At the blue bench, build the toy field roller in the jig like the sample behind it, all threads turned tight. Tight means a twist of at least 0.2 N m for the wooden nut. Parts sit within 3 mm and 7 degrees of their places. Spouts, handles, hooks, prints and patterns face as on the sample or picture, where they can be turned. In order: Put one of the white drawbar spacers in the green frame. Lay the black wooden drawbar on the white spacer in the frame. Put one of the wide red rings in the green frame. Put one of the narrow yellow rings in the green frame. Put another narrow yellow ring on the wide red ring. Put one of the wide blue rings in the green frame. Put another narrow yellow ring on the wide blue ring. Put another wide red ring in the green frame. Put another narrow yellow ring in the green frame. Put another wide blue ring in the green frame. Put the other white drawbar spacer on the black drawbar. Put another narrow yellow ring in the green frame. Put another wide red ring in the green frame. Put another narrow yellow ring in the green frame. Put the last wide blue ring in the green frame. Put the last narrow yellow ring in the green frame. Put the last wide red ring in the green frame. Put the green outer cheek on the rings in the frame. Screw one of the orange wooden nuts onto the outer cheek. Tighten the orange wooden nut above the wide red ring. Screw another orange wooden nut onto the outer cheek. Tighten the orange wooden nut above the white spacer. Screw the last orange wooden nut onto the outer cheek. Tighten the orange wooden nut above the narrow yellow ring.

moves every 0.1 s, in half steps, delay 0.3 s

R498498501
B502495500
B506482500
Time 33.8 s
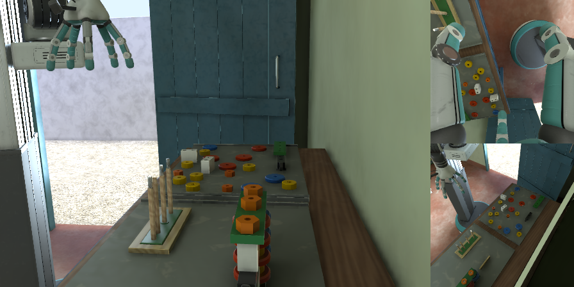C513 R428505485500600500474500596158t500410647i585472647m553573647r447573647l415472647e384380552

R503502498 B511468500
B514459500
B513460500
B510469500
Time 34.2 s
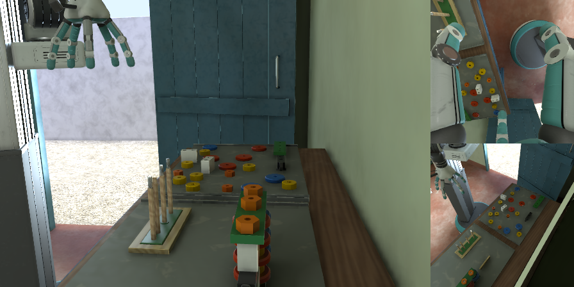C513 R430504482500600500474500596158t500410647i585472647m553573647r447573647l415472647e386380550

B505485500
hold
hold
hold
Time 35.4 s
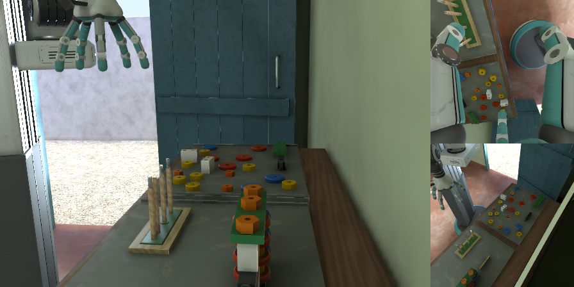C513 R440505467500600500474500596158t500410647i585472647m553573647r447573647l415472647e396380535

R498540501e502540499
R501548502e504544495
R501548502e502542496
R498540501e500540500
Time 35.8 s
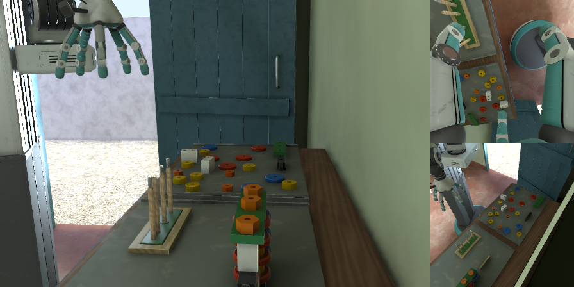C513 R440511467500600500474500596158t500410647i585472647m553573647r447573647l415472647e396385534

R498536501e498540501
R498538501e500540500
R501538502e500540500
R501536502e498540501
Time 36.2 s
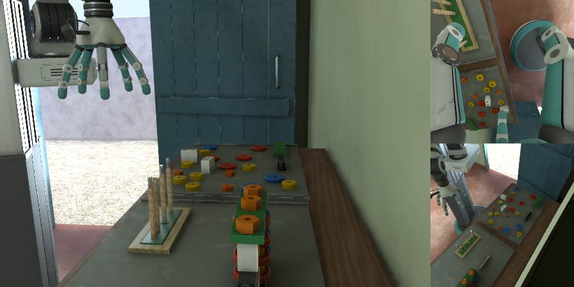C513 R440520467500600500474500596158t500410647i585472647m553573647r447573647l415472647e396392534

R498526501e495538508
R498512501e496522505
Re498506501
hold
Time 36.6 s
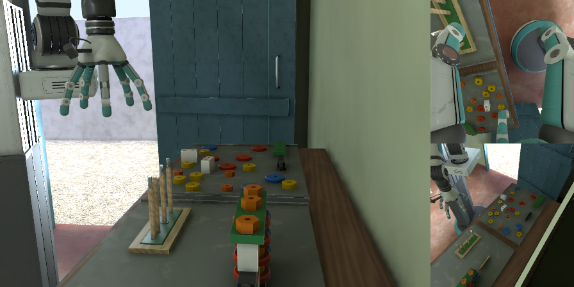C513 R440529467500600500474500596158t500410647i585472647m553573647r447573647l415472647e396404534

hold
Ri501500500l499500500
Ri507498497l493498497
Ri514496493l486496493
Ri518494489l482494489
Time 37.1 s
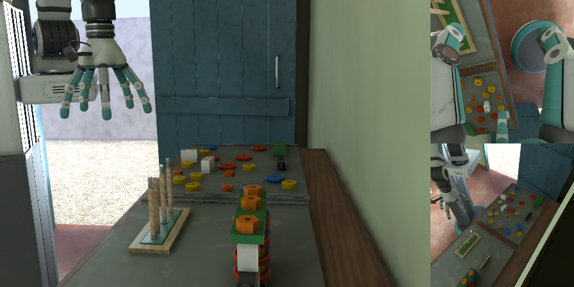C513 R440529467500600500474500596158t500410647i585472647m553573647r447573647l414472647e396404535

hold
Ri512496491l488496491
Ri510497492l490497492
hold
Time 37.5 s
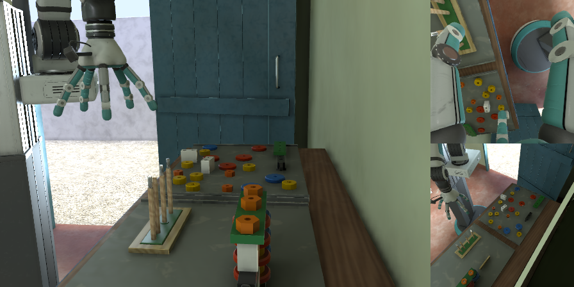C513 R440529467500600500474500596158t500410647i602467637m553573647r447573647l398467637e396404535

hold
R504504514t500503500i502499498m498498500r502498500l498499498
R509510530500502500500t500506500m496495500r504495500
R513514544500504500500t500509500m495493500r505493500
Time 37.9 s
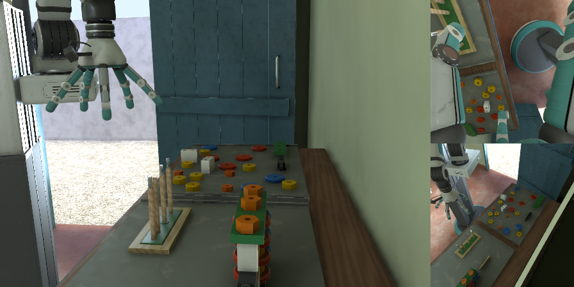C513 R440529467500600500474500596158t500410647i612464630m553573647r447573647l388464630e396404535

R517518553500506500500t500510500m494492500r506492500
R521522563500506500500t500509500m494492500r506492500
R524524568500506500500t500507500m494491500r506491500
R523524570500506500500t500505500m494491500r506491500
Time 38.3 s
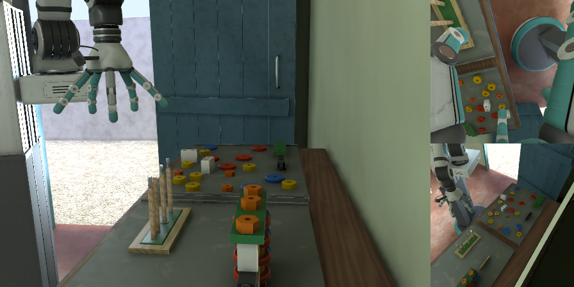C513 R442532474500600500476500597148t500418647i613463629m548566647r452566647l387463629e396404537

R523524570500506500500t500505500m494491500r506491500
R523524570502506499500t500506500m494491500r506491500
R523526570502506499500t500507500m494491500r506491500
R523526570501506497500t500508500m493491500r507491500
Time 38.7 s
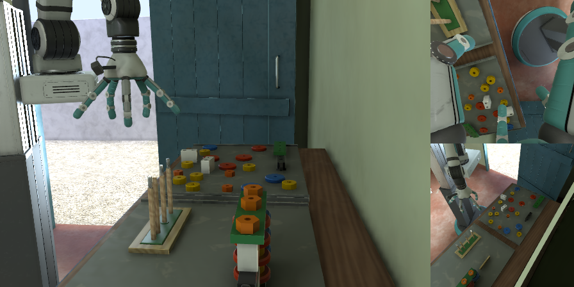C513 R448538491499600500481500598121t500428647i613463629m540554647r460554647l387463629e398403542

R524526572500506500500t500508500m493491500r507491500
R523524570500506500500t500509500m493491500r507491500
R523526570502506499500t500508500m493491500r507491500
R523524570502506499500t500508500m493490500r507490500
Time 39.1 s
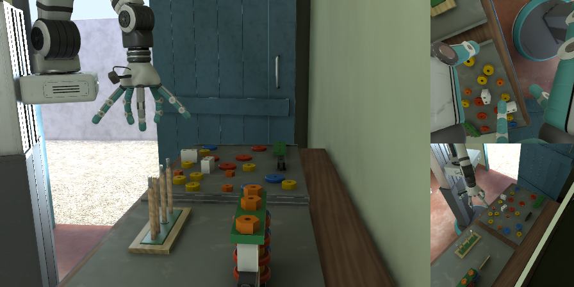C513 R454544507499600500486500599098t500438647i613463629m532544647r468544647l387463629e401403545

R523524570502506499500t500509500m493490500r507490500
R523526570502506499500t500510500m497495500r504495500
R523526570502506499500t500511500m497495500r503495500
R523524570500506500500t500511500
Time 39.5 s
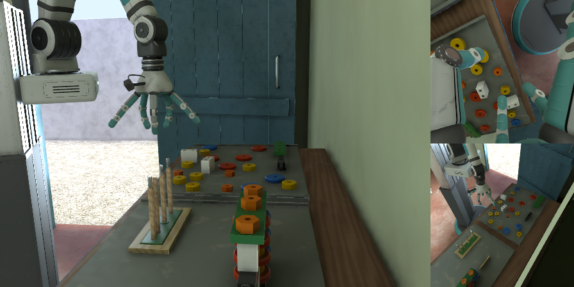C513 R458549521499600500490500599076t500447647i613463629m525534647r475534647l387463629e405404547

R523524570500506500500
R523526570502506499500t500507498i498501502m495494498r505494498l502501502
R525526569502506499500t500502500i500500501m499500500r501500500l500500501
R522524569502506499500t500502499m499500499r501500499
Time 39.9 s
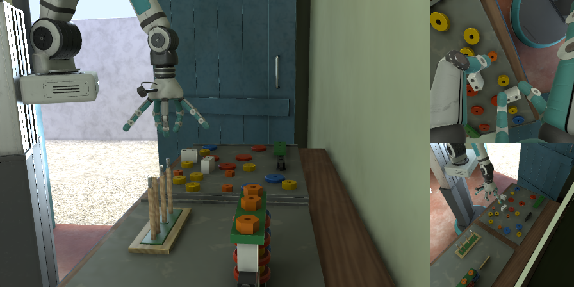C513 R464555537499600499495501600058t500460647i613463629m521528647r479528647l387463629e412405551

R522524569502506499500t500502500m502502500r498502500
R524524568501506497500t500502500m501501500
R522526564502506499500i501500499l499500499
R518526558502504499500
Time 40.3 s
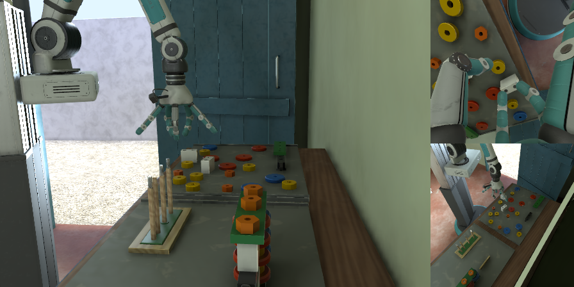C513 R469561553499600500500500600051t500464646i612463630m519527646r481527646l388463630e420409557

R516524547502504499500
R510522534i502499498l498499498
R506520520
R501512509
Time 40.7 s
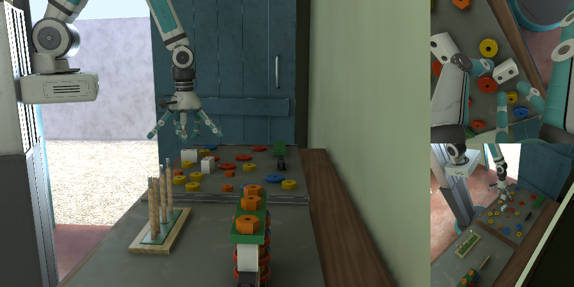C513 R474567567500600500504500600052t500466646i611464631m520527646r480527646l389464631e427413564

hold
hold
hold
hold
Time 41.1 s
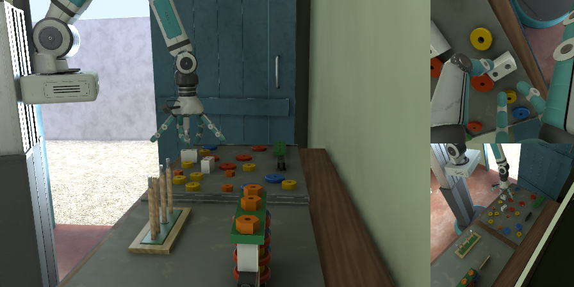C513 R475571571500600500504500600052t500466646i613463629m520527646r480527646l387463629e432416567

hold
R498496497
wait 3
R497520495t500503500m498498500r502498500
R496538493t500506500m496495500r504495500
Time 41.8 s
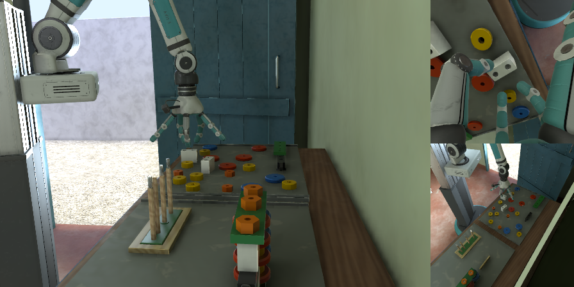C513 R475571571500600500504500600052t500466646i613463629m520527646r480527646l387463629e431416566

R497538495t500509500m494492500r506493500
R498526497t500511500m494491500r507491500
R497512499
Rt500503499i499500501m498497499r502497499l501500501
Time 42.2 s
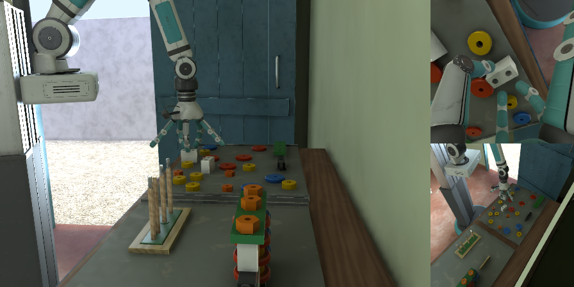C513 R475577570500600500504500600041t500472646i613463629m517523647r483523646l387463629e436420567

Rt500507497i497501503m496494497r504495497l503501503
Rt500510494i493502506m494492495r505492495l507502506
Rt500510495i492503507m495493496r504493496l508503507
R499496498
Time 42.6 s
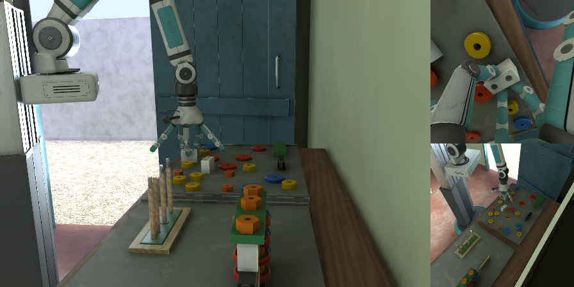C513 R475579570500600500504500600028t500478646i613463629m513518646r487518646l387463629e438421567

R498480497500502500500i494502505m497493497l506502505
R496462490i494502505m498493497l506502505
R497450466500510500500r502494498
R498448437500520500500
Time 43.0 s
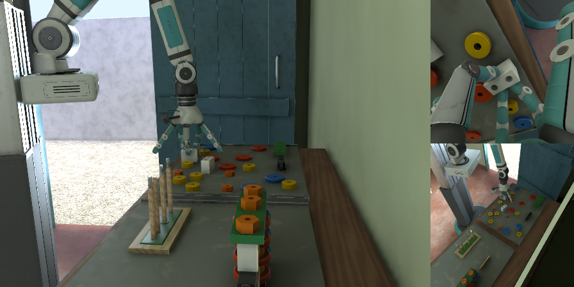C513 R475577570500600500505500600025t500480645i604466637m511517645r489517645l396466637e436420566

R498458414500528500500
R496468403500532500500
R495472399500532500500
R497474398498532501500m498492497r502493497
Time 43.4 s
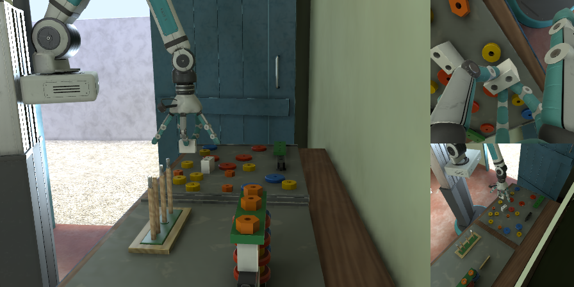C513 R475568561500600500516500599025t500480645i600468640m511517645r489517646l400468640e430415562

R495474399498532501500
R495472399498532501500
R495472399497532499500
R496474401497532499500
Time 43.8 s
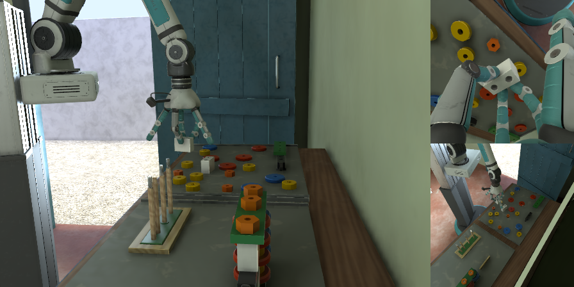C513 R474562538500600501540500592025t500480645i600468640m511517646r489517646l400468640e424412551

R496474401500532500500
R496474401500532500500m499492497r501492497
R496472401498532501500
R496472401498532501500
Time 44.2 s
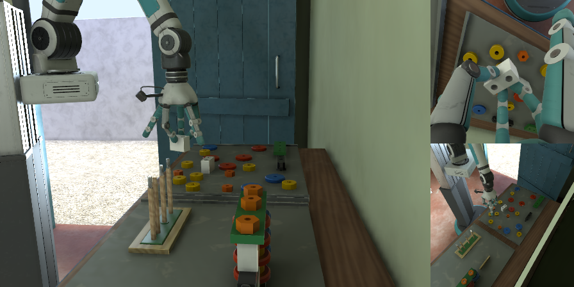C513 R473556516500600500561500579025t500479645i600468640m511517646r489517646l400468640e420411543

R496472401498532501500
R494474402500532500500
R494474402499532498500
R496472401497532499500
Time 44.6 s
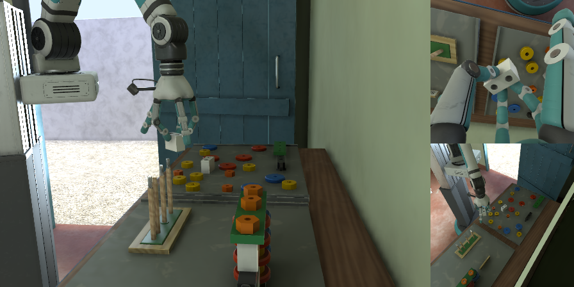C513 R473549491500600501581500559025t500479646i600468640m512516646r488516646l400468640e417413532

R496474401498532501500
R496476401498532501500
R496480401500534500500
R496484401500534500500t500510495m500492496r500493497
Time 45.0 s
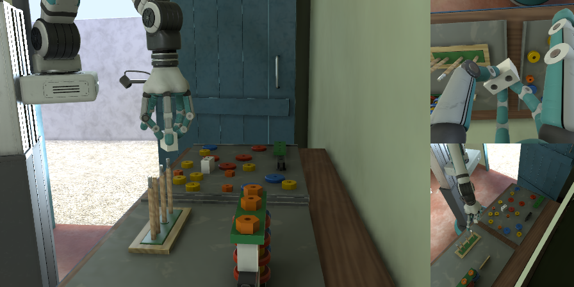C513 R472544471500600500592500540025t500479646i600468640m512516646r488516646l400468640e416415526

R495488399497532499500
R496490401497532499500
R494492404500532500500
R495496413500530500500
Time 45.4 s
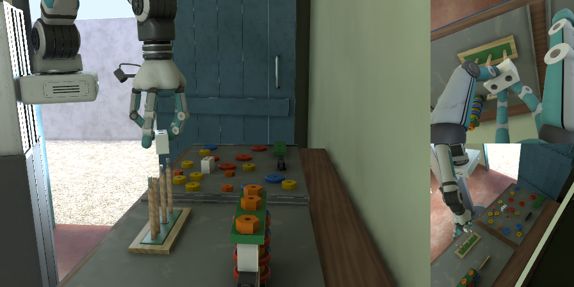C513 R472541448500600501599500515025t500479646i600468640m512516645r488516645l400468640e417422515

R496498434497522499500
R497498457497514499500
R500496481
Rm500492497r499492497
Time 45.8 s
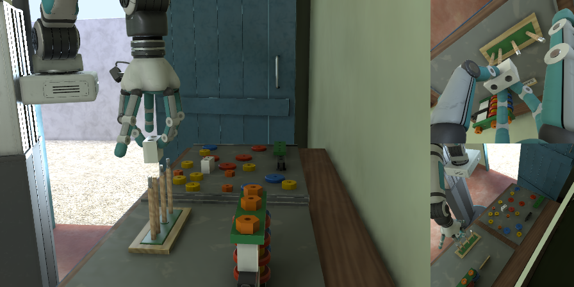C513 R471540426500600501600500490025t500479646i600468640m512516645r488516645l400468640e419434502

hold
hold
R498498501
hold
